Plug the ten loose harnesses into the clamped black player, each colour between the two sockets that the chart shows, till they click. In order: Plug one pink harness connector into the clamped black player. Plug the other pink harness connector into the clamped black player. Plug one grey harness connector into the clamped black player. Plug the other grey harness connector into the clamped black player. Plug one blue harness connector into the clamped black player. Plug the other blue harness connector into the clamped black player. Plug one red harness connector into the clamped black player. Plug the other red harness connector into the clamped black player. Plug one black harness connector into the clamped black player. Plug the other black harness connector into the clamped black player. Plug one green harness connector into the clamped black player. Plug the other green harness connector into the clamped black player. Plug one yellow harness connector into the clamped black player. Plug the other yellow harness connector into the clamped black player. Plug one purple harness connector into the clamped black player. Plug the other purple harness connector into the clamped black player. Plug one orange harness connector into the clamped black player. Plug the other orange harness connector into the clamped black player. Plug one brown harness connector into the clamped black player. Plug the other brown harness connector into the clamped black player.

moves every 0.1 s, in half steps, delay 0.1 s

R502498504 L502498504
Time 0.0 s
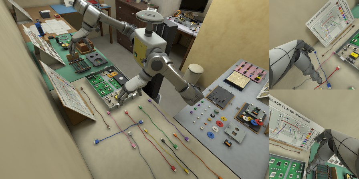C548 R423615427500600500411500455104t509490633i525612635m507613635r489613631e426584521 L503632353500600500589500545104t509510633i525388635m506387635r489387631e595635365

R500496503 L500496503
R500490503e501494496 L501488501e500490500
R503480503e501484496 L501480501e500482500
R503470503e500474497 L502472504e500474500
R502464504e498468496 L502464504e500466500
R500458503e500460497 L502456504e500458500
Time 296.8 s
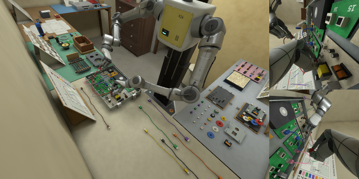C548 R446654437445567450563494423003t516536634i518561635m507549568r489546560e469609565 L470682400438567459560506420003t516464634i520438636m507451567r489453560e593635365

Rt505539481 Lt501491497i499511496r500501500
Rt505539481 Lt501492498i500509497m500500501r500501501
Rt505539481 L501496499t501493499i500508498m500500502
Rt505539481 L501494496t501494499i500507498m500500503r500501502
Rt505539481 L501492496i500506498m500501503r500501503
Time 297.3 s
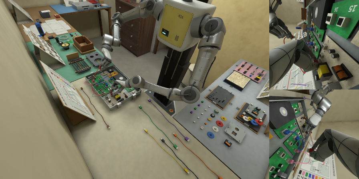C548 R446653437445567450563494423003t516536634i518561635m507549568r489546560e469608566 L470682400438567459560507421004t516465635i517438636m507451568r489454560e593635365

Rt505539481 L498492496t501495499i501506498m500501503r500501503
Rt505539481 Li501506498m500501503r500501503
Rt505539481 Lm500500503
Rt505539481 L501494499t501495499r500501502
Rt505539481 Li500505499m500500502
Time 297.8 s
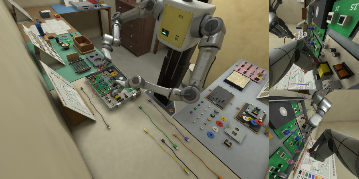C548 R446653437445567450563494423003t516536634i518561635m507549568r489546560e469609566 L470681400438567459560507421004t516465635i517437636m507453573r489455564e593635364

Rt505539481 Lr500500502
Rt505539481
Rt505539481 Lt501496499m500500501
Rt505539481 Lt501496499
Rt505539481 Li501504499m500500501r500500501
Rt505539481 L503494500t501497499m500500501
Rt505539481 L504492501t501497499m500500502r500501501
Rt505539481 Lt501497499r500501501
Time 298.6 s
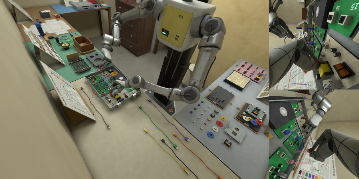C548 R446653437445567450563494423003t516536634i518561635m507549568r489546560e469609566 L470681400438567459560507421005t516466635i517437636m507453576r489456567e593634364

Rt505539481
Rt505539481 Lr500500501
Rt505539481 Li500503499
Rt505539481
Rt505539481
Rt505539481
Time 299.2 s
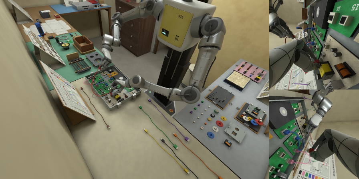C548 R446653437445567450563494423003t516536634i518561635m507549568r489546560e469609566 L470680400438567459560507421005t516466635i517437636m507453577r489456569e593634364

Rt505539481
Rt505539481 Lt502495499i501505498m500500501
Rt505539481 Lt503483495i503516494m499500500r500500499
Rt505539481 Lt504469488i505529486m500500497r500499498
Rt505539481 L504498501t506458479i508540477r500500497
Rt505539481 Lt505464484i506535481m500500497r500500497
Rt505539481 Lt504470487i505530485m500500497r500500497
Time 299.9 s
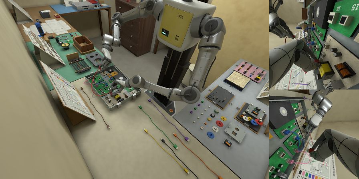C548 R446653437445567450563494423003t516536634i518561635m507549568r489546560e469609566 L470680400438567459560507421002t516464634i518438636m507453575r489456567e593634364

Rt505539481 Lt504474490i505526488m500500497r500499497
Rt505539481 Lt503479492i504521491m500500497r500499497
Rt505539481 Lt503480493i504520492m500500497r500499497
Rt505539481 Lt503479493i502522491m500500497
Rt505539481 Lt504476491i498527487m500499497r500499498
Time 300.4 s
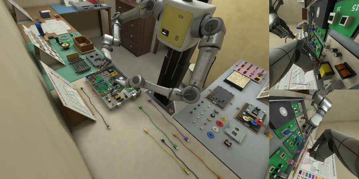C548 R446653437445567450563494423003t516536634i518561635m507549568r489546560e469608566 L470680400438567459560507420002t516463634i524438636m507452570r489455562e593634364

Rt505539481 Lt505470487i499532483
Rt505539481 L506502500t506466484i499537479
Rt505539481 L503502500t506469486i503532483r500499500
Rt505539481 L501502501
Rt505539481 L501506501t506475491i504524490r500499499
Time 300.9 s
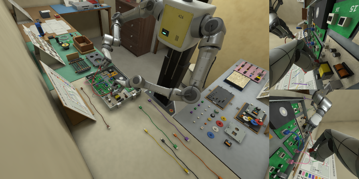C548 R446653437445567450563494423003t516536634i518561635m507549568r489546560e469609566 L470680400438567459560507421003t516464634i518439636m507452568r489454560e594635364

Rt505539481 L501508501t506472489i505527488
Rt505539481 L503510500t507467486i506530485r500501500
Rt505539481 L499510499t507464483i507534482r500501501
Rt505539481 L497510497t508460481i508537479
Rt505539481 Lt508459479i509538477
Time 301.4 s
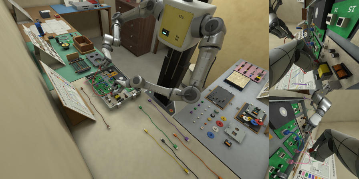C548 R447653437445567450563494423003t516536634i518561635m507549568r489546560e469609565 L470681400438567459560507420003t516464634i517439636m507452567r489454560e594635365

Rt506539481 L501508499t508459479
Rt506539481 Lt508459479
Rt506539481
Rt506539481
Rt506539481
Rt506539481
Rt506539481 L501502499
Rt506539481 L501498499
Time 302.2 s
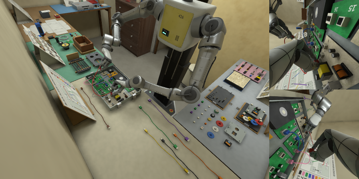C548 R446653437445567450563494423002t516536634i518561635m507549568r489546560e469609565 L470681400438567459560507420003t516464634i517439635m507452568r489454560e594635365

Rt506539481 L503494500
Rt506539481 L503492500
Rt506539481
Rt506539481
Rt506539481
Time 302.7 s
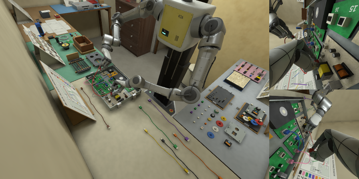C548 R446653437445567450563494423002t516536634i518561635m507549568r489546560e469609566 L470681400438567459560507421003t516464634i517439636m507452568r489454560e594635364

Rt506539481
Rt506539481
Rt506539481
Rt506539481
Rt506539481 L503496500
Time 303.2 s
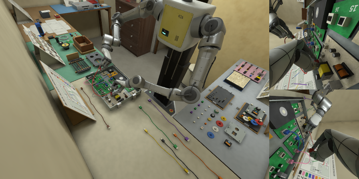C548 R446653437445567450563494423002t516536634i518561635m507549568r489546560e469608566 L470681400438567459560507421003t516464634i517439636m507452568r489454560e594635364

Rt506539481 L503498500t507464483i507533482
Rt506539481 Lt503484495i503515494
Rt506539481 Lt500501500i500499500
Rt506539481
Rt506539481
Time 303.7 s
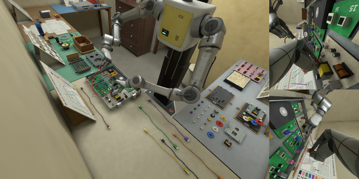C548 R446653437445567450563494423002t516536634i518561635m507549568r489546560e469608566 L470681400438567459560507421005t516466634i518437636m507451568r489454560e594635364

Rt506539481 Lt500500499i500500499
Rt506539481 Lt500502500i500499500
Rt506539481 Lt499505500i499494500m500500502r500501502
Rt506539481 Lt499507500i499491499m500501505r500501506
Rt506539481 Lt499507500i499494500m500503506r500501506
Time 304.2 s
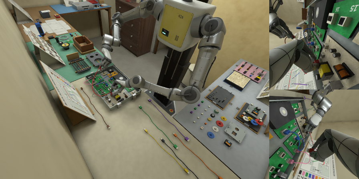C548 R446653437445567450563494423002t516536634i518561635m507549568r489546560e469609566 L470681400438567459560507420009t516467634i517433636m507452569r489454561e594635364

Rt506539481 Lm500501507r500501506
Rt506539481 Lt499506501r500501505
Rt506539481 Lt499506501m500499505r500501504
Rt506539481 L508496500t499507501m500500502
Rt506539481 L513490504m499500502
